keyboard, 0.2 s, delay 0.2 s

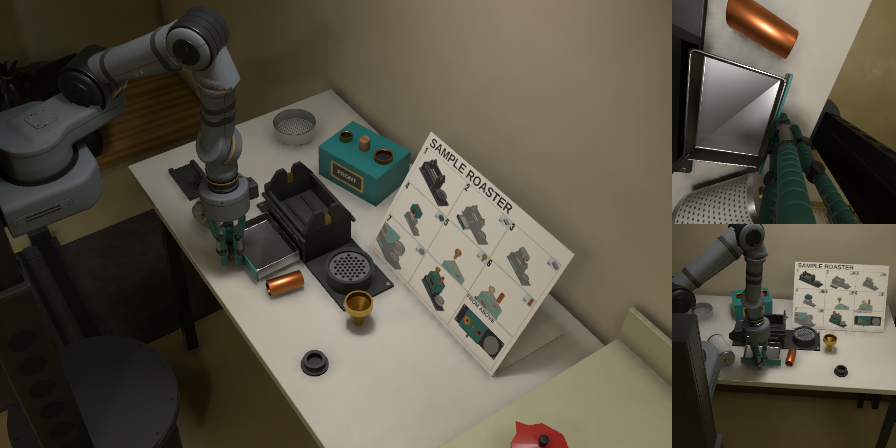R -227 1337 1231, 0 100 -8, 6 -8 -99, 18. Base. Camera 1368, 0 71 71, 100 0 0

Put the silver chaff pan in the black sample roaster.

> d3 w2 x18
